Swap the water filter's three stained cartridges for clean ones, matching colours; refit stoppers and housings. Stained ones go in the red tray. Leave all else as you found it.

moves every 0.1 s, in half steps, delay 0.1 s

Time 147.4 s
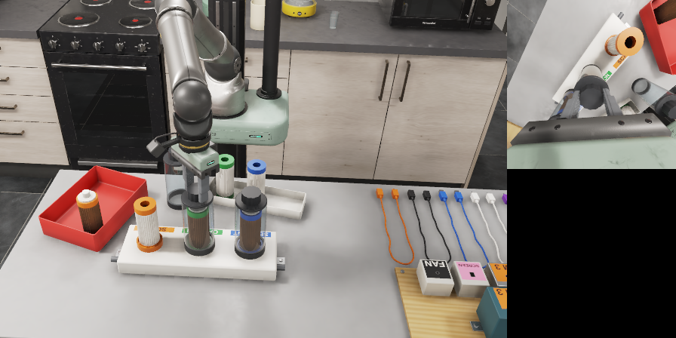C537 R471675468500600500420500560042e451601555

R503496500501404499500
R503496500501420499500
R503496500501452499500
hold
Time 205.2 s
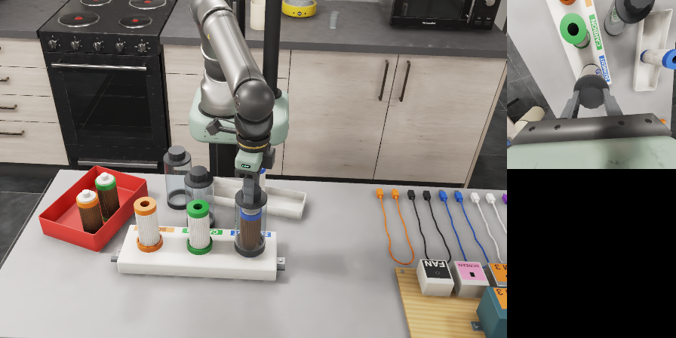C537 R501674468500600500503500600041e472599552

R499496501500392500500
R499496501500392500500
R500496500500394500500
R500496500500394500500
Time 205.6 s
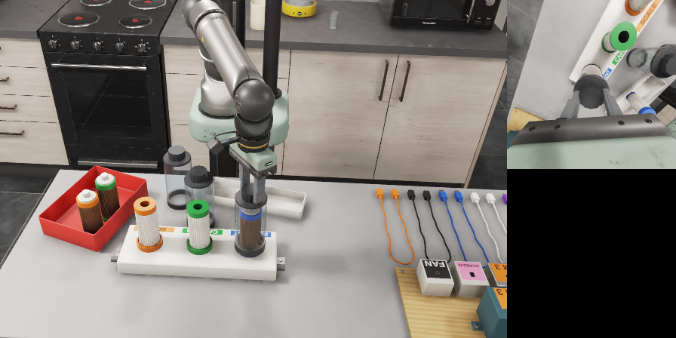C537 R501673468500600500428500569041e467601551

R500494500500392500500
R500494500500398500500
R500494500500410500500
R500498500501436501500
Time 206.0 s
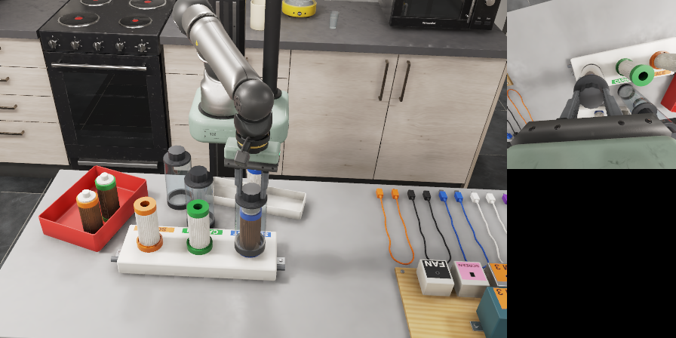C537 R501673468500600499400500497041e463604549

R500502500501470501500
hold
hold
hold
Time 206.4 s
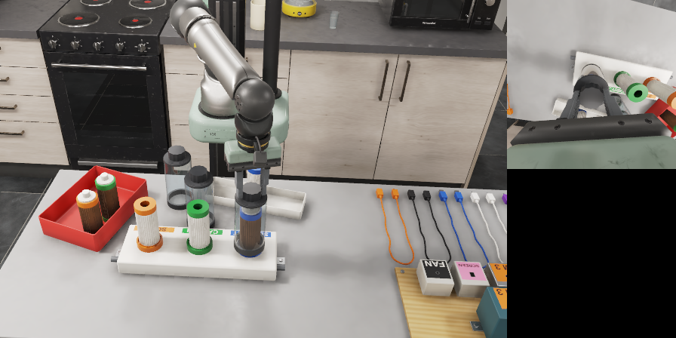C537 R501673468500600500403500476041e462604549

R500480500
R500456500500502500500
R501430501499514499500
R501412501500528500500
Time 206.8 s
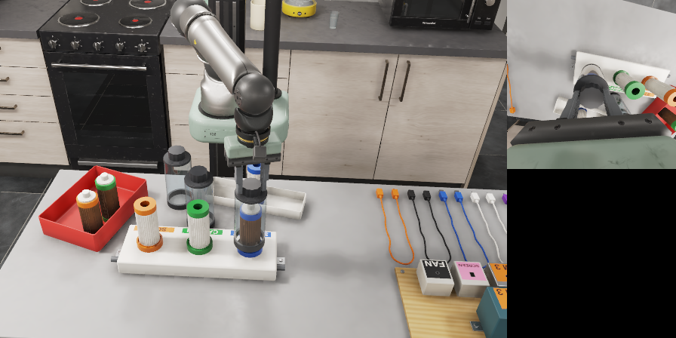C537 R501668468500600500403500477041e463603550

R500400500500532500500
R503398500500532500500
R513406501500534500500
R528420503500534500500
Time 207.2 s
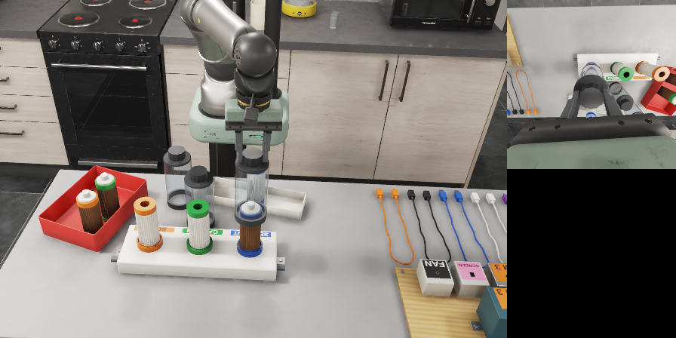C537 R501644468500600500400500503041e471600551

R554454506500532500500
R576488509500532500500
R589518508501534501500
R590538509500534500500
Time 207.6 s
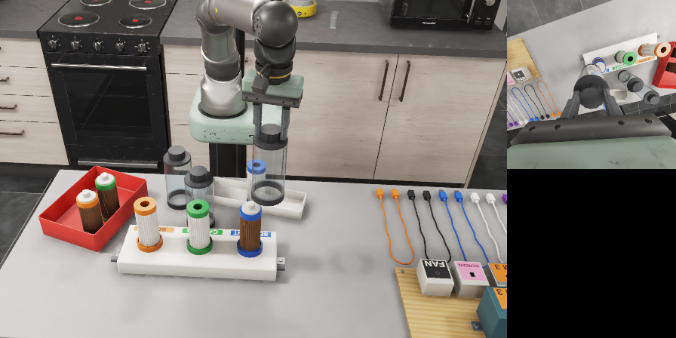C537 R512636469500600500403500526041e479601550

R588554509500532500500
R581562510500532500500
R569574507500532500500e517512492
R558582507500532500500
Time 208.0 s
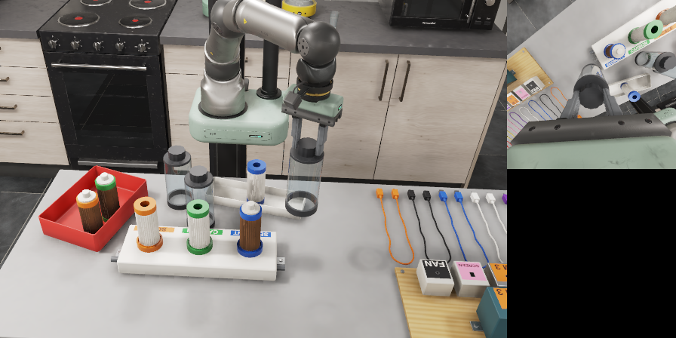C537 R534649472500600500415500552041e488604548

R545590506500534500500
R535594504500534500500
R520594503499532499500
R510588501499532499500
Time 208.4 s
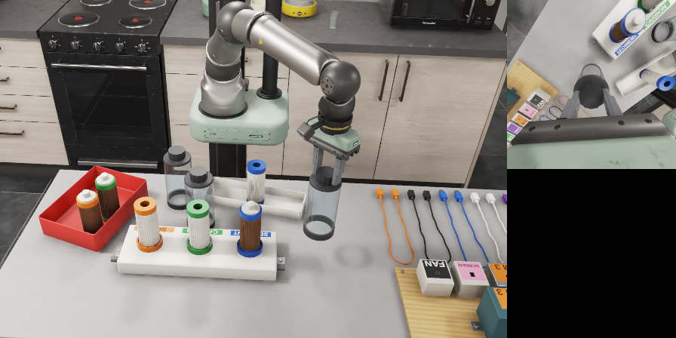C537 R543670473500600500431500572041e490607546

R504568501500534500500
R500548500500532500500
R500530500500522500500
R499518501500512500500
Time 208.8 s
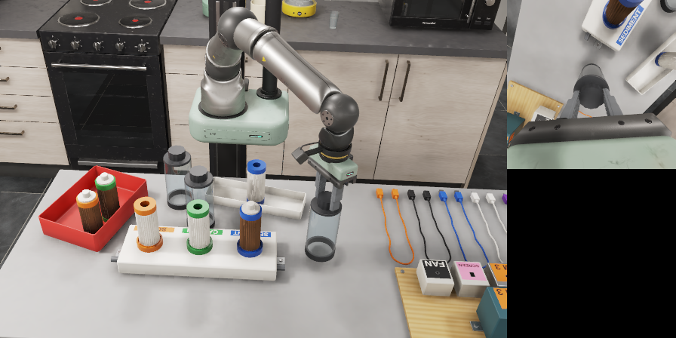C537 R544684473500600500451500587041e491609545

R500508500500506500500
hold
hold
R500504500500500500530
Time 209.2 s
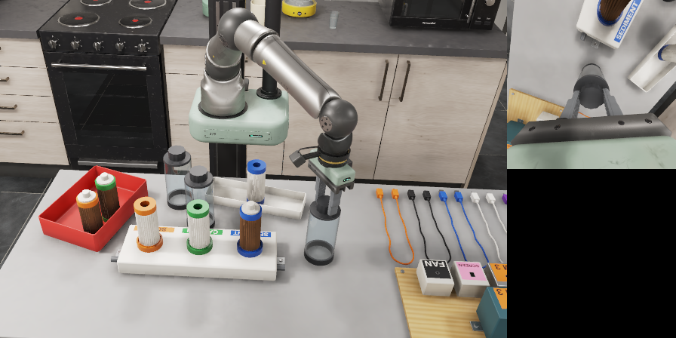C537 R544686473500600500454500589041e491609545

hold
hold
hold
R500488500500506500500
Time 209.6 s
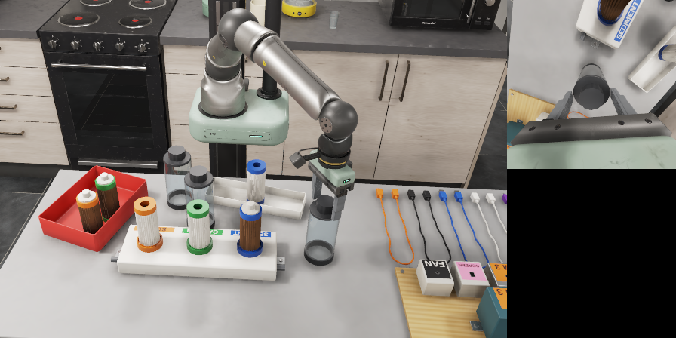C537 R544686473500600500454500589071e491610545

R500470500500516500500
R492458500500524500500
R477454497500528500500
R455460494500528500500
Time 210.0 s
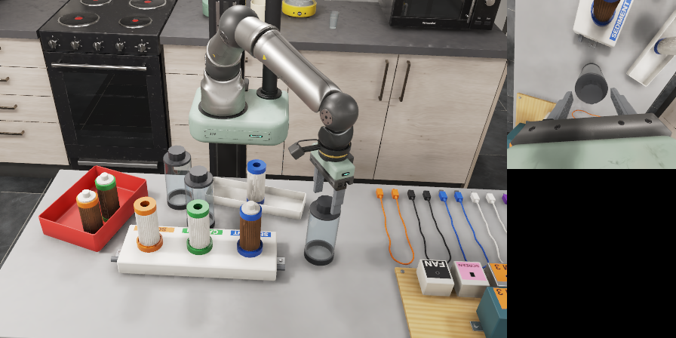C537 R543681473500600500464500593071e491608546

R427468491500526500500
R405478490500526500500
R397486490500526500500
R398492488500526500500
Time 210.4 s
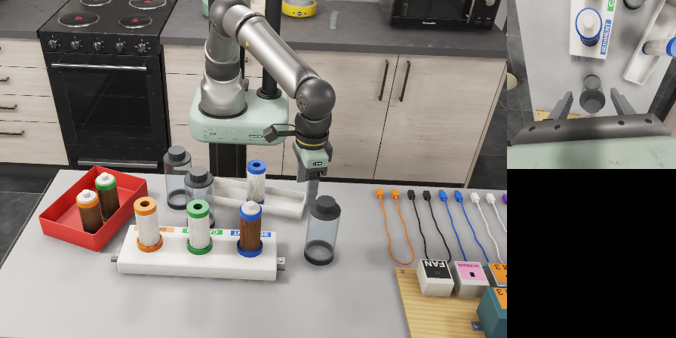C537 R525673471500600500488500599071e482601551

R401498488500528500500
R412508491501528501500
R434518493500526500500
R458532494500526500500
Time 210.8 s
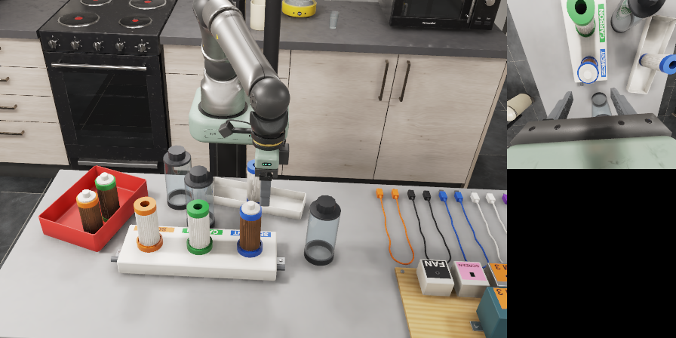C537 R506673469500600500506500600071e475599552

R479546498500526500500
R496556499500526500500
R501558501500526500500
R503552500500522500500
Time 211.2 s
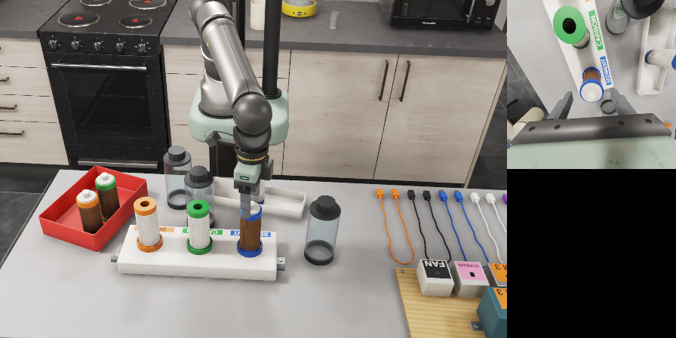C537 R501684468500600500529500596071e474601550

R500540500500516500500
R500524500500508500500
R500510500
hold
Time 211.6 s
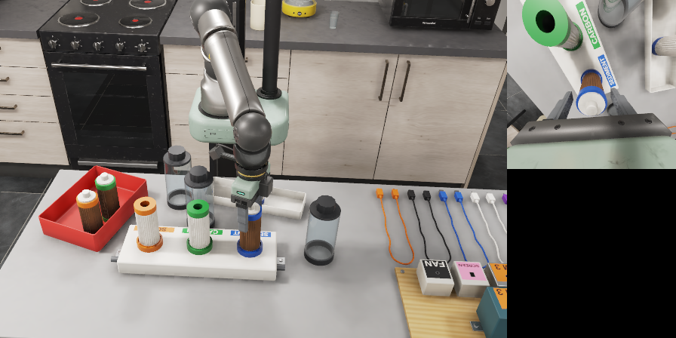C537 R501692468500600500539500592071e474603549

hold
R500500500500500500470
hold
hold
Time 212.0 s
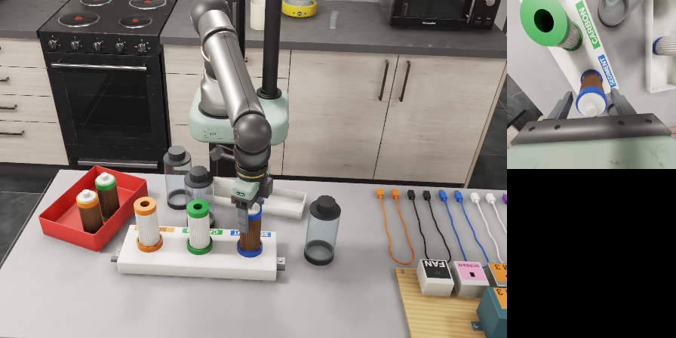C537 R501692468500600500539500592046e474603549

hold
R500496500
R500480500500506500500
R500456500500514500500
R499428501500516500500
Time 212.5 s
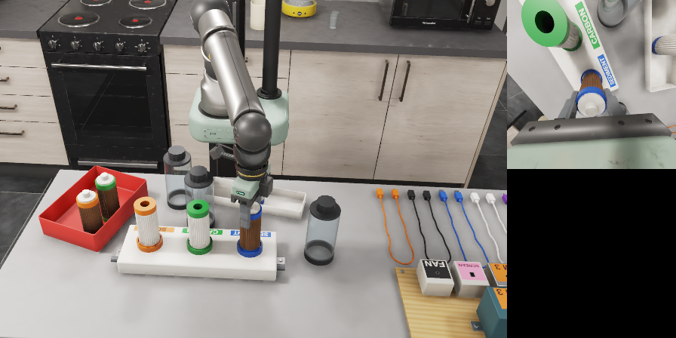C537 R501689468500600500542500591046e475601550

R496408501500516500500e497478520
R484400507500516500500
R469402511500516500500
R448416521500514500500
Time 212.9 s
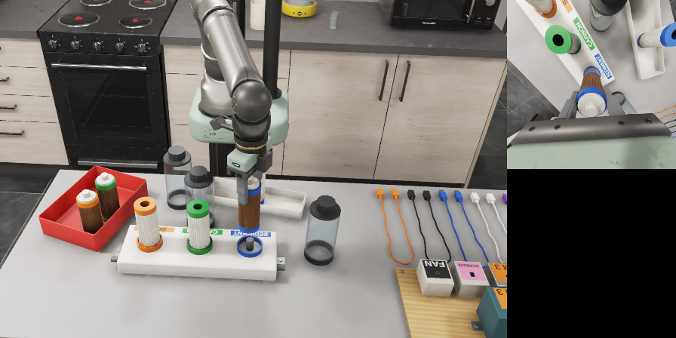C537 R498669469500600500553500585046e473595556

R428436529501514501500
R414460535501516501500
R406482536500516500500
R402496540501516499500
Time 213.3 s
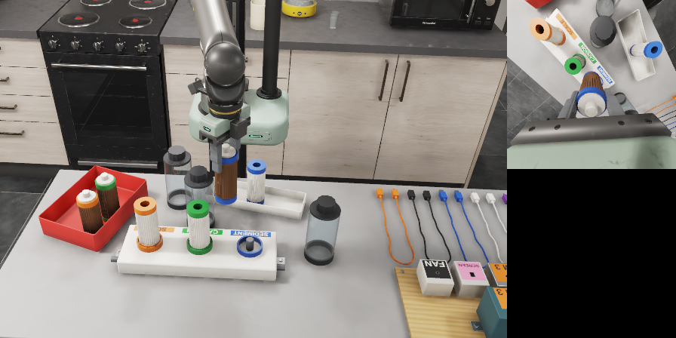C537 R484657474500600500561500579046e469590563

R402504543500516500500
R406506548500516500500
R408506552500516500500
R409506556500514500500
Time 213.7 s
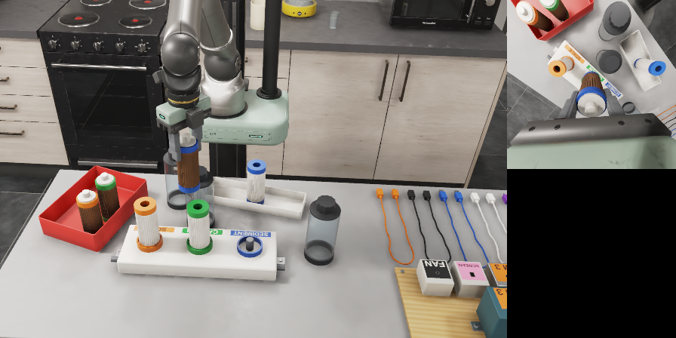C537 R460657485500600500572500569046e461583575

R413506560501514501500
R416506566501516501500
R419506569500516500500
R420508570500516500500
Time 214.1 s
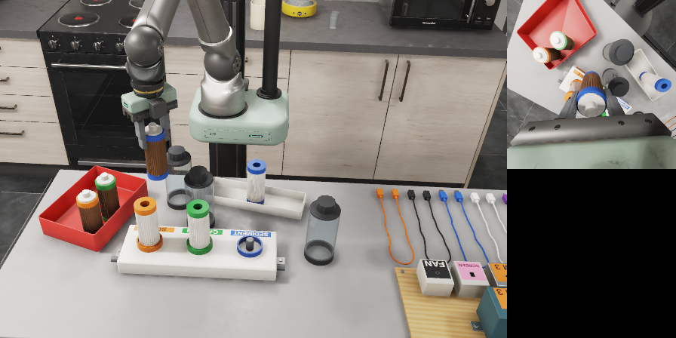C537 R440659498500600500580500561046e458578586

R426516570500516500500
R430532569500516500500
R436548563501516501500
R450566549501516501500
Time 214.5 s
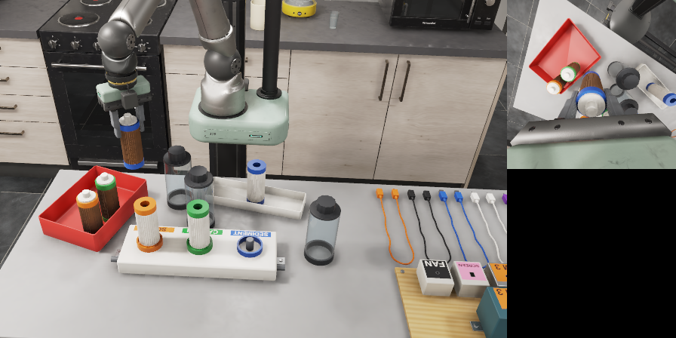C537 R423665514500600499587500550046e457576592

R466576534500514500500
R480568520500514500500
R491552508500516500500
R499532501500516500500
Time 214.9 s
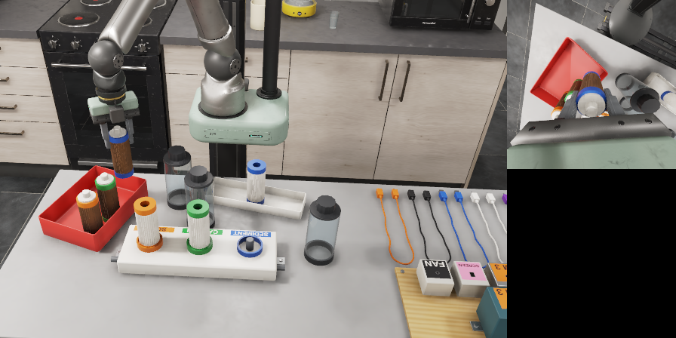C537 R416680520500600500592500540046e453578590

R500516500500514500500
R500508500500510500500
R501504499500506500500
R500500500500504500500
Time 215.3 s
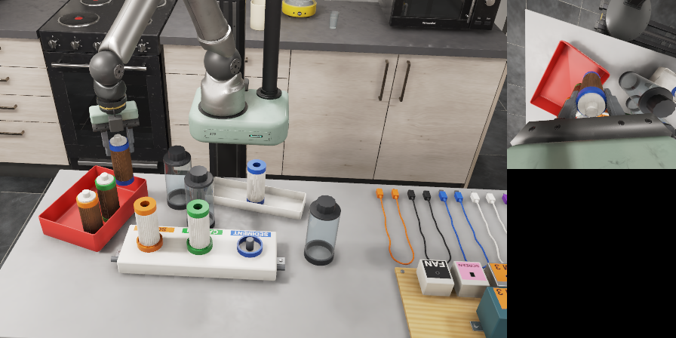C537 R416684520500600500595500531046e452578589

hold
hold
hold
R500516500
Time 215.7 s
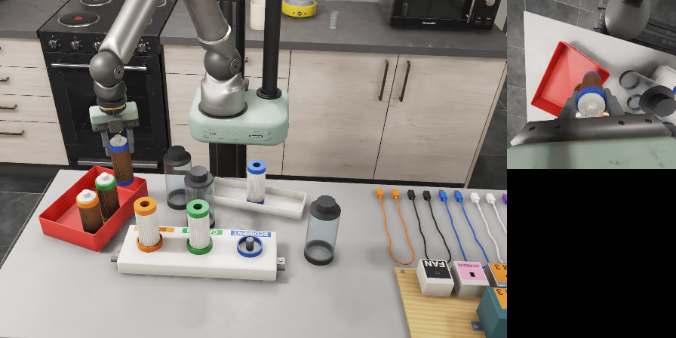C537 R416684520500600500596500530046e452578589

R500536500
R500552500
R500560500
R499552499
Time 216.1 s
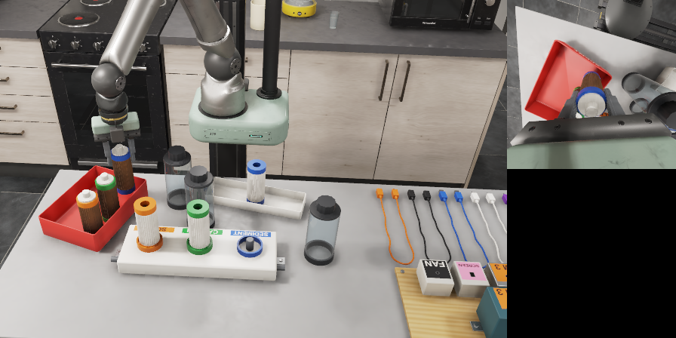C537 R416695520500600500596500530046e449581584

R500538500
R500524500
R500516500
hold
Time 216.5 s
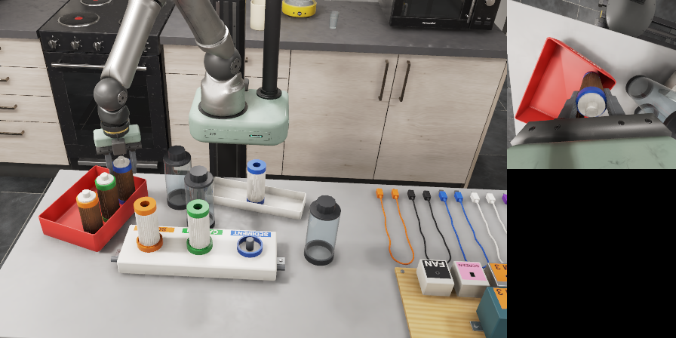C537 R416701520500600500596500530046e447583581

hold
R500502500500500500520
hold
hold
